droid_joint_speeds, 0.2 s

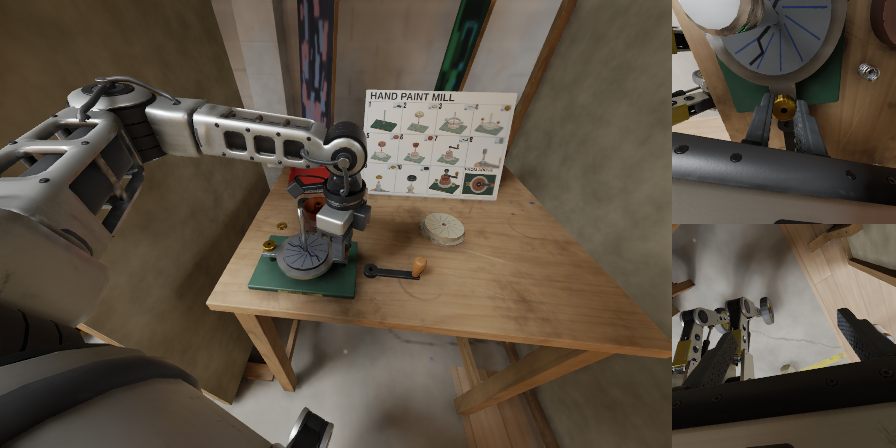R joints 17 130 -23 131 120 -66 20, 269 -380 155, 0 0 -100, 0 -100 0, 110. L joints 97 43 -100 113 -87 83 158, 399 151 71, 0 0 -100, 100 -3 0, 23. Torso joints 375. Base. Head 25 42. Camera 116 35 414, 67 31 -67, 42 -91 0

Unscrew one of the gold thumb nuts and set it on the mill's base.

[0.00, 0.00, 0.00, 0.00, 0.00, 0.00, 0.00, 0.00, 0.03, 0.00, 0.02, 0.00, 0.03, 0.03, 0.00, 0.90, 0.000, 0.000, 0.000, 0.00, 0.00, 0.00]
